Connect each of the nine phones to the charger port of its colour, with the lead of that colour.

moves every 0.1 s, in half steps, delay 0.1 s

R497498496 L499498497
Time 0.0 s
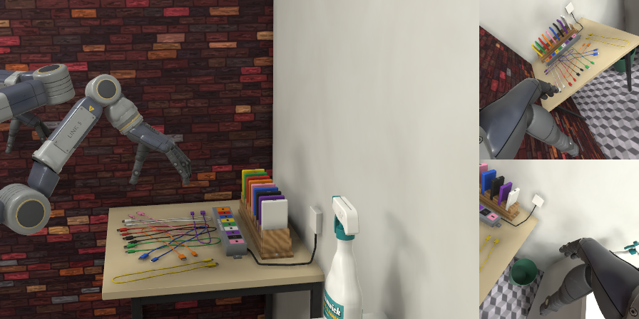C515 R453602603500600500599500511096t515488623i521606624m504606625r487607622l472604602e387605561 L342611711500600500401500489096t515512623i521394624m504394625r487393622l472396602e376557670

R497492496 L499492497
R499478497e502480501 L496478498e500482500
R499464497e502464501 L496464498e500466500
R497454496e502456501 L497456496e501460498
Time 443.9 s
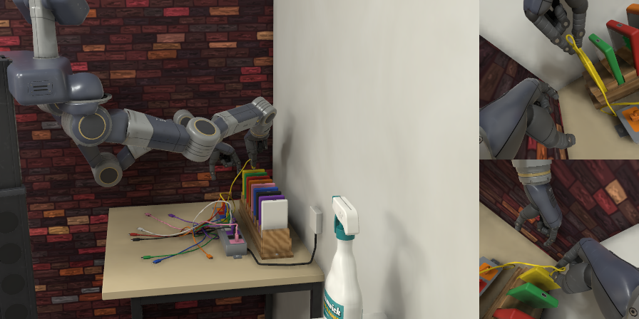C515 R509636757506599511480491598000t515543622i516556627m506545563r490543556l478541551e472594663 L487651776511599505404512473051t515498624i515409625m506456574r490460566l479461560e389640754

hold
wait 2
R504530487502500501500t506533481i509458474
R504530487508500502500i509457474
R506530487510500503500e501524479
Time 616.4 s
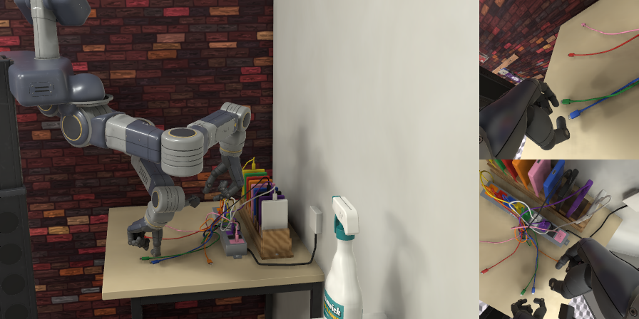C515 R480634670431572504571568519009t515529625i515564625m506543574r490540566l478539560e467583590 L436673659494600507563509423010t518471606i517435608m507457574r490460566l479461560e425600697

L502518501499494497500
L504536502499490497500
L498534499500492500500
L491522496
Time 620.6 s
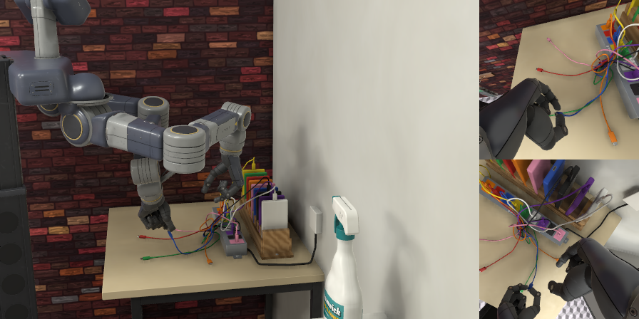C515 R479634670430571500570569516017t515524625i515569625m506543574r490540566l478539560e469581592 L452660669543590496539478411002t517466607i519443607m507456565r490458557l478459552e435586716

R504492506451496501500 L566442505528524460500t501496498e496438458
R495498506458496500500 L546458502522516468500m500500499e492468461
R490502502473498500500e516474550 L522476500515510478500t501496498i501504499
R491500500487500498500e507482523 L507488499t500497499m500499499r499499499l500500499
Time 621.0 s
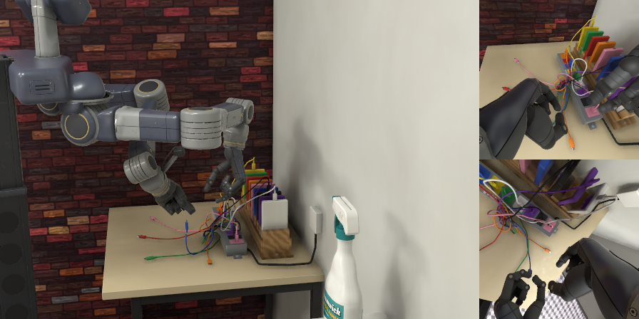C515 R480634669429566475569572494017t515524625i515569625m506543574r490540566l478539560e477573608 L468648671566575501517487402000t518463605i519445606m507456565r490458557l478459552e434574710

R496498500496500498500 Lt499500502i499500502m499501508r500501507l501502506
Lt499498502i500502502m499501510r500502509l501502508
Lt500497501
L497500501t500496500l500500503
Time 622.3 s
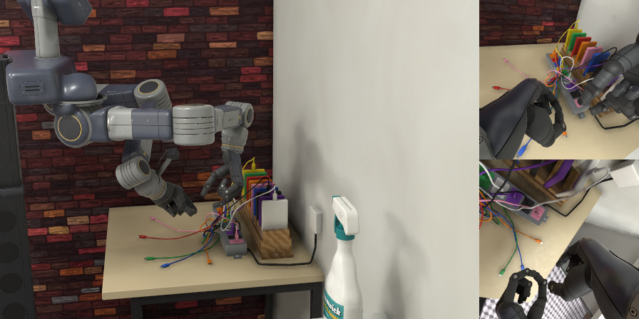C515 R479634660427565477568571485017t515524625i515569625m506543574r490540566l478539560e471571600 L469646663569572496506489401000t517460606i519449608m506457570r490459562l479461556e437573701

B500500473
hold
hold
hold
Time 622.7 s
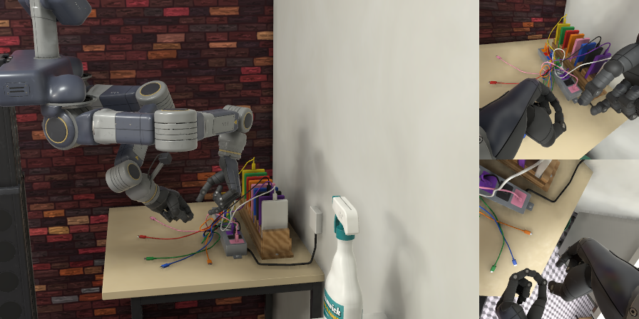C515 R477634647425565486566571477017t515524625i515569625m506543574r490540566l478539560e464571591 L467646651568572489495489401000t517460606i519449608m506456569r490459561l478460555e439573694

hold
hold
hold
hold
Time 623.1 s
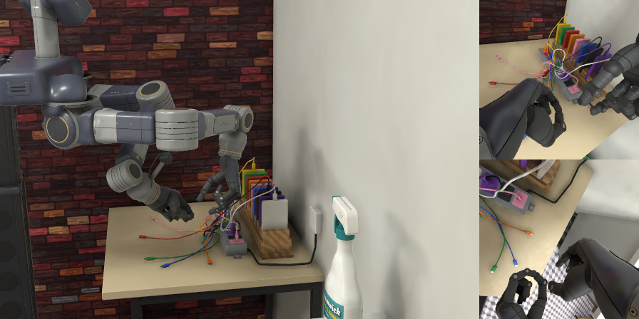C515 R477634648425565485566572478017t515524625i515569625m506543574r490540566l478539560e464571591 L467646652568572489496489401000t517460606i519449608m506456569r490459561l478460555e439573695

hold
hold
Re500500500 Lt500499499e505520509
Le508542520
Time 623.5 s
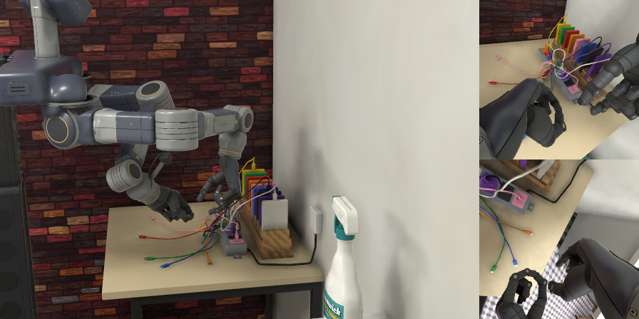C515 R477634648425565485566572478017t515524625i515569625m506543574r490540566l478539560e464571591 L467646652568572489496489401000t517460606i519449608m506456569r490459561l478460555e439573695

Le508554521
Li501501499e504556520
Le500556518
Le498544513
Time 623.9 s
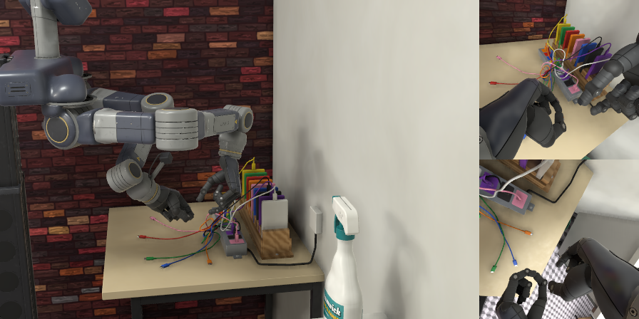C515 R477634648425565485566571478017t515524625i515569625m506543574r490540566l478539560e464570591 L467646652568572489496489401000t517460606i519449608m506456569r490459561l478460555e441583699

hold
hold
Li500502499
hold
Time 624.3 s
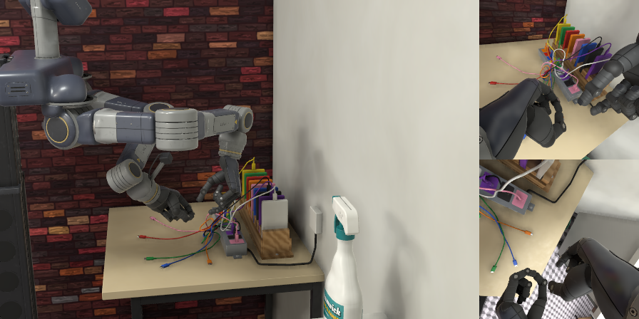C515 R477634648425565485566572478017t515524625i515569625m506543574r490540566l478539560e464570591 L467646652568572489496489401000t517460606i520449608m506456569r490459561l478460555e440589701

hold
Re502518501
Re501538498
Re500552500 Lt501498499
Re497562501
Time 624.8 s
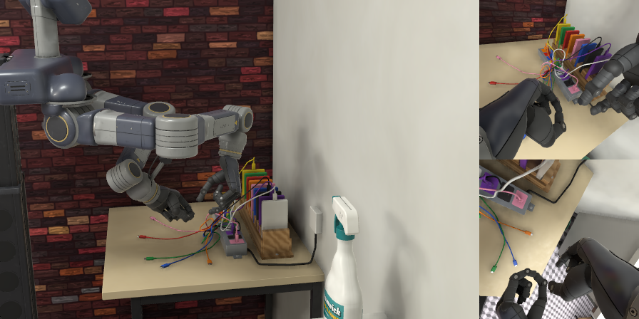C515 R477634648425565485566571478017t515524625i515569625m506543574r490540566l478539560e464574591 L467647652568572489496489401000t517460606i520449608m506456569r490459561l478460555e440589701

Re496556503
Lt500498499
hold
hold
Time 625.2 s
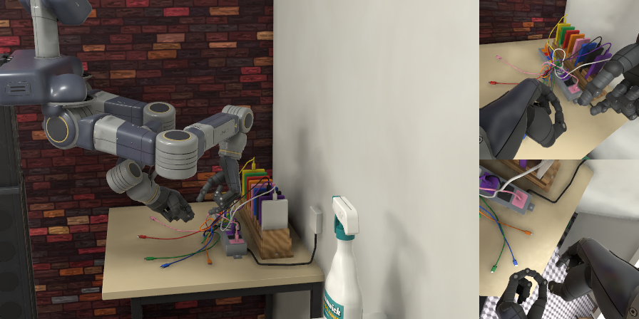C515 R477634648425565485566572478017t515524625i515569625m506543574r490540566l478539560e464584591 L467646652568572489496489401000t518460606i520449608m506456569r490459561l478460555e440589701

hold
R502496510509500495500t500505500i500495500e497490492 L484502501505492503500e493498481
R506494520520500492500t500506499i500496499r500500499e494480484 L471508501512482503500t500502500i499497500m500501501r500500501l501500501e483494456
R511496541532502489500t500504500i500497500r500500499e490478480 L453524502519472507500t500508502i499490501m500501504r500500502l501501503e470486433
R516498559543504485500t500504499i500497499e489496481 L439538502523466511500t500511502i498487500m500500505r499499503e456484417
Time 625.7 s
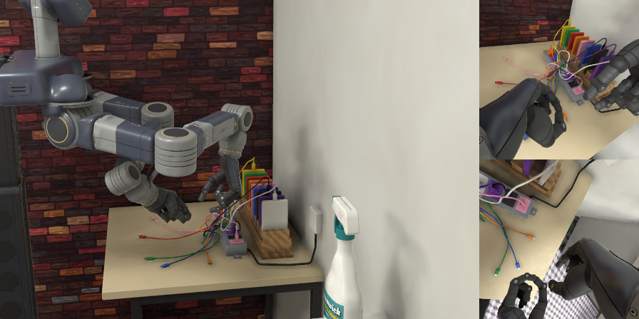C515 R478633650427568490568571482012t515528625i516566625m506543574r490540566l478539560e463582589 L464647652568573496502493400000t517460606i520448608m506456569r490459561l479460555e439588696

R514492558540504486500t501508498i501493498m500500498r500500498l501500498e490512484 L429550504524470514500t500510502i498489500m500500504r500500502l500501503e449496422
R509486546531504491500t500501500i500499500m500501500r500500501l501500500 L424558506518478518500t500505500r500500502e453512440
R504488529t500504499i500496499m500500499r500500499l500500499 L429560508500492524500t500502499m500500501l500500502e485510486
R500496513505502498500t499497501i499503501m500500501r500500501l500500501 L442554510479500530500r500501502e517496519
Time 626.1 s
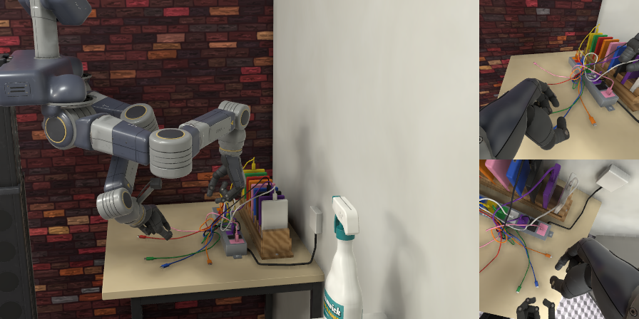C515 R482632662434574511574567500003t516534623i516561624m506544573r490540565l479539559e461583586 L450658653558578522523511403011t517471608i517435608m506457574r490459564l479461558e429588680

Rt499496501i499502501r500500501 L467538509472492535500t500500499e532490540
R497500501 L488524503474480541500e532500549
L502514496479472543500e523514540
Rt500499500 L508512497486466544500e513524528
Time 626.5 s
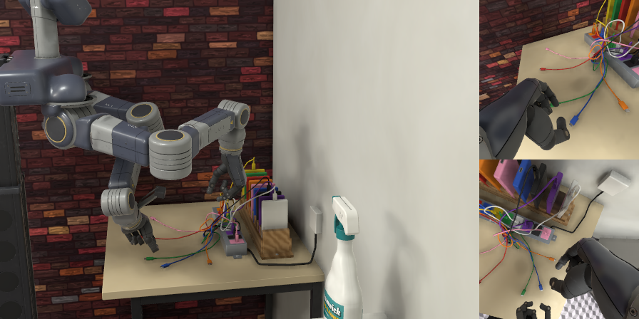C515 R482632664434574513575566501009t515530624i515564625m506543574r490540566l479539559e461583586 L441668654535593511528501404011t517471606i517434608m506456574r490460566l479461560e434587687

L512512497491464542500e500528509
L514516498494468539500
L509516500496478527500
R497498501 L504516502498488514500
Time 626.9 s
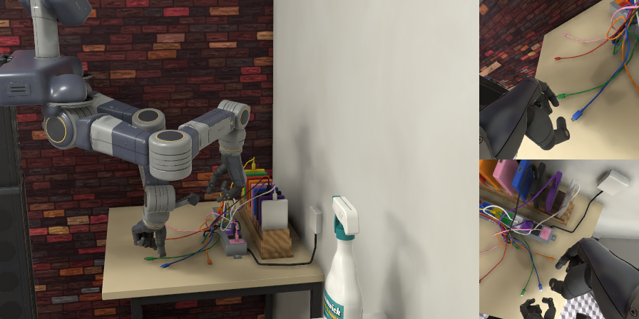C515 R482632663434574513575566501009t515529624i515564625m506543574r490540566l479539560e461583586 L443671653502600508551506414011t517471606i517434608m506456574r490460566l479461560e434593690

hold
hold
hold
hold
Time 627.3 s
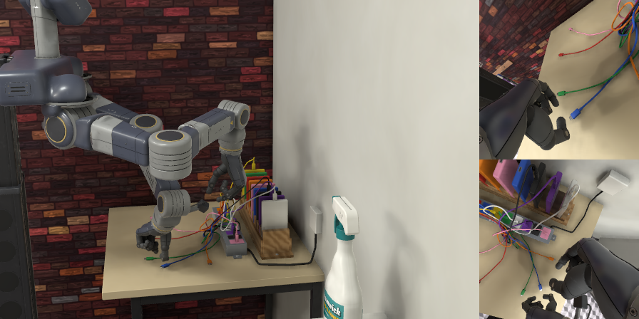C515 R482632663434574513575566501010t515529624i515564625m506543574r490540566l479539560e461583586 L443673653495600507555509417011t517471606i517434608m506456574r490460566l479461560e432596689

L499500502
hold
L497498501
Re502508501 Le505504503
Re504514502 Le508508506
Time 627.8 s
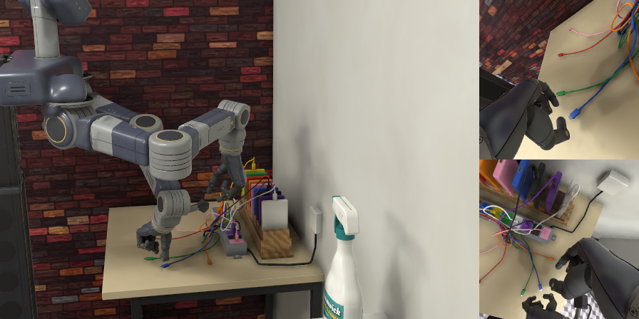C515 R482632663434574513575566501010t515529624i515564625m506543574r490540566l479539560e461583586 L443673653495600507555509417011t517471606i517434608m506456574r490460566l479461560e432596688

R496496503e503516504 Le509514509
Re503514504 Le509514509
Re503518504 L496496503e511516510
Re503520504 Le511518510
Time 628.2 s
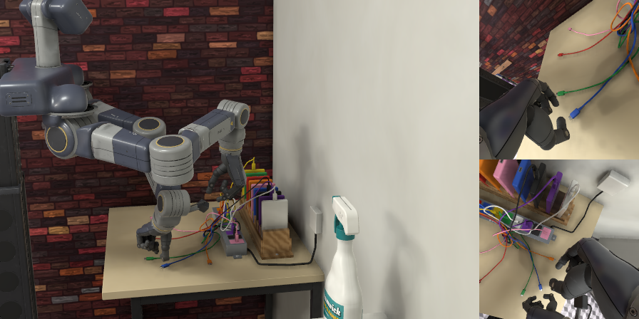C515 R482632663434574513575566501010t515529624i515564625m506543574r490540566l479539560e461586586 L443673653495600507554509417011t517471606i517434608m506456574r490460566l479461560e435598690

Re503518504 L497498501e508518506
Re503518504 Le506518505
R497500501e503516504 Le506516505
Re503512504 L497500501e504512502
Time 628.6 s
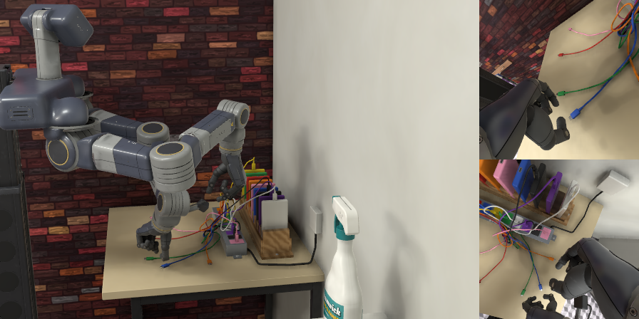C515 R482632663434574513575566501010t515529624i515564625m506543574r490540566l479539560e462590587 L443673653495600507555509417011t517471606i517434608m506456574r490460566l479461560e437602692

Le501508498
hold
hold
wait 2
L503512504500488500500
